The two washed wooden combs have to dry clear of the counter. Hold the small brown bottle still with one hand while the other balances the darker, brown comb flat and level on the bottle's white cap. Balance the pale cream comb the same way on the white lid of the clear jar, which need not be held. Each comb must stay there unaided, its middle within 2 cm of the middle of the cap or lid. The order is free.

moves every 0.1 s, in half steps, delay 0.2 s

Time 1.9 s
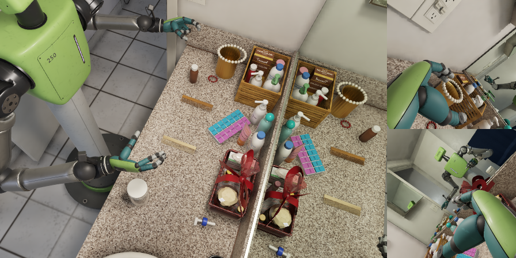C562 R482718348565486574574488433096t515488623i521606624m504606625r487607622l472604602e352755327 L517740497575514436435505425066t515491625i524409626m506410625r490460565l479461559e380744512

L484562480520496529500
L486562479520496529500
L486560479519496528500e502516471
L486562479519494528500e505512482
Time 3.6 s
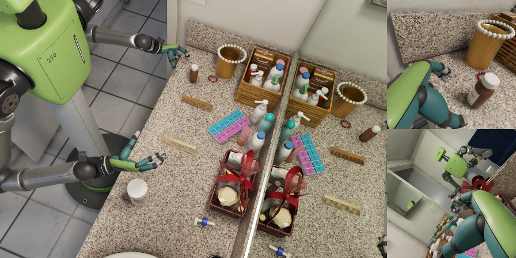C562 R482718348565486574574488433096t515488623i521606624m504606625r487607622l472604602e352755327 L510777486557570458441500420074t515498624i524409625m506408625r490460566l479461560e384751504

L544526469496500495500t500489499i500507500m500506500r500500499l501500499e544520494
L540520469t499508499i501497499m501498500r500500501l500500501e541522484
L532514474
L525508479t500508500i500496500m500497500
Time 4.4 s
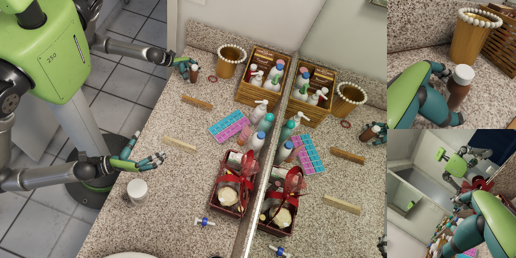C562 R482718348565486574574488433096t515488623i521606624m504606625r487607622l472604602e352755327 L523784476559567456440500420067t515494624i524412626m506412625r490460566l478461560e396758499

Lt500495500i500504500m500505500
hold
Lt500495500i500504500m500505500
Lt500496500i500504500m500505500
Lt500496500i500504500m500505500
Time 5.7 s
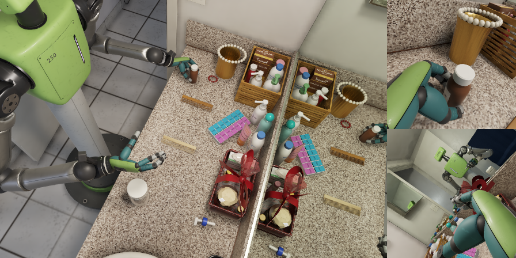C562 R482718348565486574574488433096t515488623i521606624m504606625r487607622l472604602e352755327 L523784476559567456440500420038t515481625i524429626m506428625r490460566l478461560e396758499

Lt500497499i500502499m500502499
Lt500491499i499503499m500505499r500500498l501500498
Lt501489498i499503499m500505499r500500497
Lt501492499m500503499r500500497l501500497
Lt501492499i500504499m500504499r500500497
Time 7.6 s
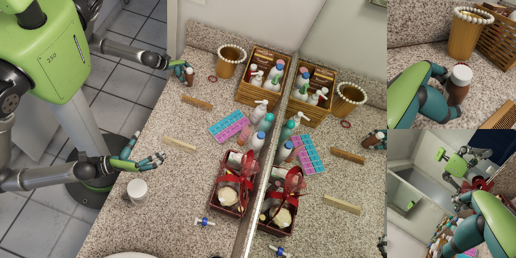C562 R482718348565486574574488433096t515488623i521606624m504606625r487607622l472604602e352755327 L518783469559567456440500420035t515480624i524431626m506429625r490458556l478458551e393757500

hold
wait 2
L500500500
Ri501500500r500492501l500499501
Ri502500500m501500500r500462496l502480507
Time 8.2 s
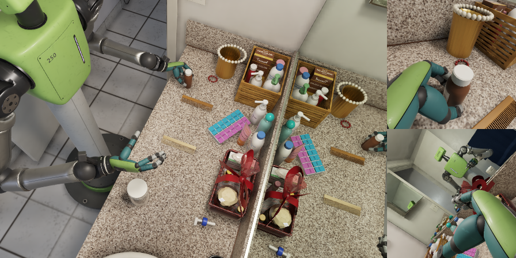C562 R482718348565486574574488433096t515488623i521606624m504606625r487607622l472604602e352755327 L517784468559567456440500420035t515480624i524431626m506430625r490457556l478458551e393756501

Rm502500500r502438471l505448498
Rm502500500r502448450l507438471
Ri501500500r503476452l505461452
Rl502488464
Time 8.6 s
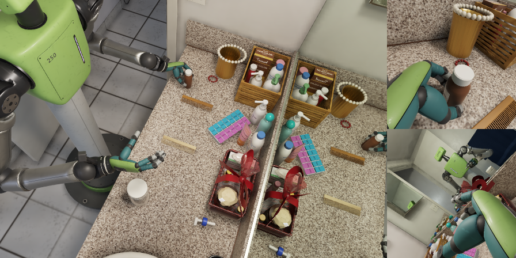C562 R482718348565486574574488433096t515488623i523605624m505606625r488552604l475564606e352755327 L517784468559567456440500420035t515480624i524431626m506430625r490457556l478458551e393756501

Rl500501484
Rr500500498
Rt500505501i500492501m500494500l500500497 L500500500t501494499i499503499m500503499
Rt500511501m500489500 Lt500499500i500501500m500501500
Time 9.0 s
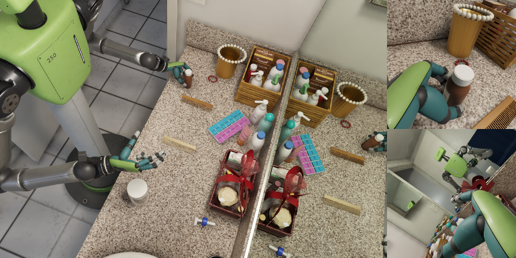C562 R482718348565486574574488433096t515488623i524605624m506606625r490540567l479539561e352755327 L517784468559567456440500420035t515480624i524431626m506430625r490457556l478458551e393756501

Rt500508501i500493500m500489500 Lt500501500i500499500m500499500
Rt500506500i500495500m500495500 Lt500501500i500498500m500498500
Rt500505501i500497501r500500499 Lt500502500i500497500m500497500
Rt500516501i500492501m500493500r500500497l501501498 Lt500502500i500497500m500497500
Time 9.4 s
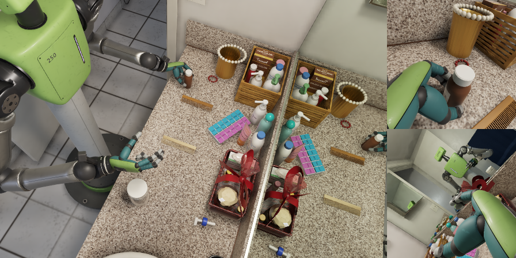C562 R482718348565486574574488433084t515497624i524596625m506595625r490540567l478539560e352755327 L517785468559567456440500420038t515482624i524430626m506429625r490457556l478458551e393756501

Rt500504500i500498500m500498500r500500499l501500500 Lt500508500i500490500m500492500r500501504l500501503
Rt500509500i500495500m500495500r500500499l500501499 Lt500512500i500485500m500487500
Rt500492499i500503499m500502500r500500501l500500501 Li500487500m500488500r500503504l501502506
Rm500502500r500500501 Lt500505500r500501505l500501504
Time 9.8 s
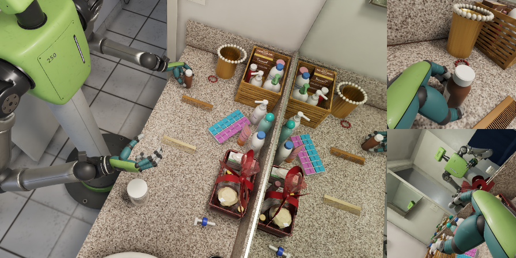C562 R482718348565486574574488433069t515507625i524590626m506591625r490540565l479539559e352755327 L517784468559567456440500420055t515490624i524419626m506419625r490458559l478459553e393756501

Lr500501505l500500503
Lr500500504l500500502
R502504505497498501500 L495500504
R508510514494496503500 L488498509
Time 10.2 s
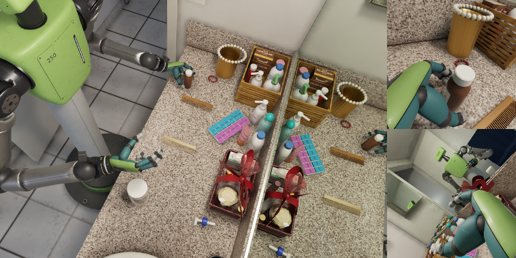C562 R482718348565486574574488433077t515501624i524593625m506593625r490540566l479539559e352755327 L517784468559567456440500420067t515495624i524412626m506412625r490460564l478460557e393756501

R517520527490492506500 L477496517r500500501l501500501
R524530543485488510500 L467494527
R530540557480484512500 L454494530e452470522
R536546568476480514500 L447492526500498500500l500501501e447468514
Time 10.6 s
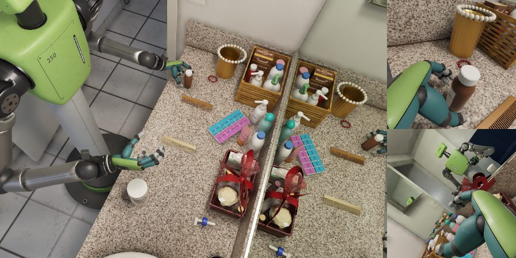C562 R484721353562493578577487438078t515500624i524593625m506593625r490540566l479539559e356756326 L513784471559567456440500420068t515495624i524412626m506412625r490460566l479460559e387753503

R540550572475480516500 L447488505502494501500e451474503
R542552573473480517500 L448486478503490504500e464484494
R541552575473478517500 L452484451502488505500e485496490
R540552572473478517500 L459482430503486506500e507510488
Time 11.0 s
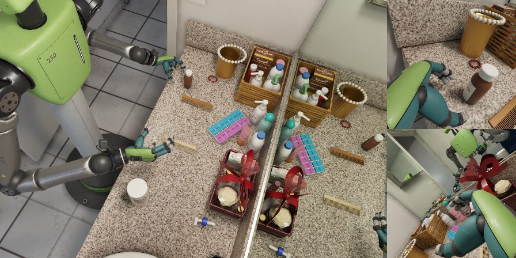C562 R492732368550514586586486452078t515500624i524593625m506593625r490540566l479539559e369758327 L502782473560568458443500418068t515495624i524412626m506412625r490460566l479461560e377747504

R541552575473480517500 L470484417503486506500e531526481
R539550574474480515500 L481486414503484506500e552540471
R541550575474478515500 L500488416503484506500e578552458
R544552574473480517500 L528492420505484507500e599558447
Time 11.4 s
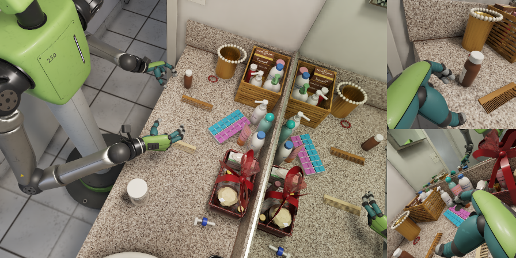C562 R501746387530539587595490471078t515500624i524593625m506593625r490540566l479539559e386759329 L493778456561572468454500411068t515495624i524412626m506412625r490460566l479461560e383752500

R540550572474482515500 L544498433503486506500e608552445
R534544564477482513500 L547500448503490506500e597536455
R526532548483486511500e564476500 L538500464502494505500e575520470
R520522534487492507500e549476490 L527498476501496503500e556512481
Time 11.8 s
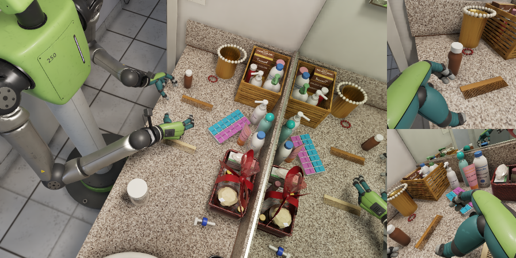C562 R509757401514556582599496485078t515500624i524593625m506593625r490540566l479539559e403756334 L499777443562575477463501407068t515495624i524412626m506412625r490460566l479461560e403763489

R510512519493496505500 L516498488e533506490
R502504508 L506500494499500502500e514502496
L501500498
L500500500500500500500
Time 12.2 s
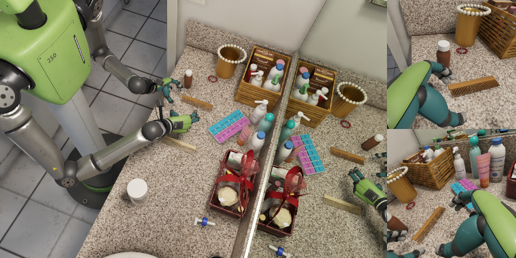C562 R512761407506563578600500492078t515500624i524593625m506593625r490540566l479539559e411753333 L504777439561577479466501406068t515495624i524412626m506412625r490460566l479461560e411764486

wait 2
Li499499500
Lt500504500i497494500m499511498
Lt501510500i495488500m499534480
Lt500515499i493485498m500540462
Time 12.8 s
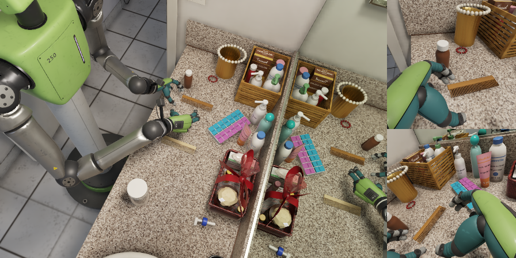C562 R512761407506563578600500491078t515500624i524593625m506593625r490540566l479539559e410753333 L504777439561577479466501406068t515495624i523412626m506413625r490460566l479461560e411764486

Lt500513499i494489498m501528459
hold
hold
Lm500501494
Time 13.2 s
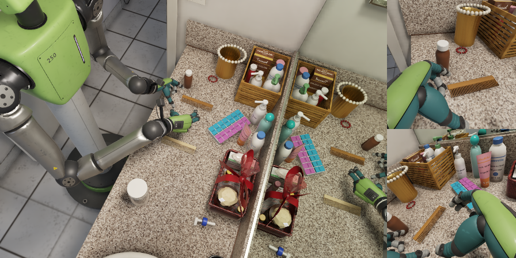C562 R512761407506563578600500491078t515500624i524593625m506593625r490540566l479539559e410753333 L504777439561577479466501406070t515510623i516394624m506455584r490460566l479461560e411764486

Lm500500495
hold
hold
hold
